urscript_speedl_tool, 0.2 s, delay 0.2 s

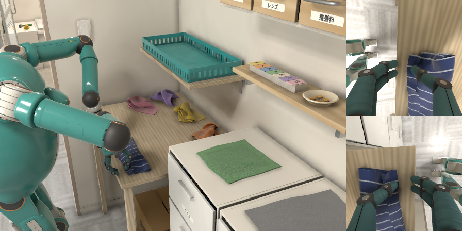R -237 842 1252, 18 98 7, -90 19 -38, 27, tips 0 -23 145, 12 21 146, -12 21 146. L -334 842 1465, 17 98 8, 90 -18 39, 27, tips 0 23 145, 12 -21 146, -12 -22 147. Base. Camera 868, -1 43 90, 100 3 0

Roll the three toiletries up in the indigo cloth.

speedl(in_tool([-0.001, 0.016, -0.031, -0.10, 0.00, 0.00]), a=5) # right
rq_move(191) # right
set_thumb([0.000, 0.000, 0.000]) # right
set_index([0.000, 0.008, 0.000]) # right
set_middle([0.000, 0.008, 0.000]) # right
speedl(in_tool([0.005, -0.013, -0.031, 0.08, 0.02, 0.00]), a=5) # left
rq_move(190) # left
set_thumb([0.000, 0.009, 0.000]) # left
set_index([0.000, -0.009, 0.000]) # left
set_middle([0.000, -0.009, 0.000]) # left
set_base([0.000, 0.000, 0.00])
